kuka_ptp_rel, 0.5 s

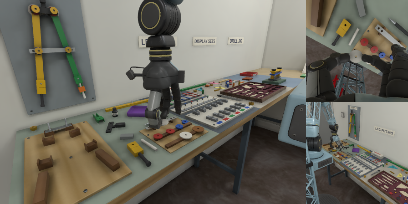R joints -46 24 -17 135 18 23 77, 448 228 88, 1 1 -100, 45 -89 0, 30, tips 0 -31 158, 30 104 172, 0 23 161, -30 102 173. Torso joints 489. Camera 140 532 297, 71 -63 -33, -67 -74 -4

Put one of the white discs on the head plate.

PTP_REL {A1 0.43, A2 5.61, A3 0.46, A4 -15.71, A5 -2.34, A6 10.12, A7 -0.94}
GRIP(15.5)
SET_thumb({thumb_x 0.0, thumb_y 0.2, thumb_z -1.0})
SET_index({index_x 0.0, index_y -0.2, index_z 0.3})
SET_middle({middle_x 0.0, middle_y 1.0, middle_z 0.2})
SET_ring({ring_x 0.0, ring_y 0.3, ring_z -0.9})
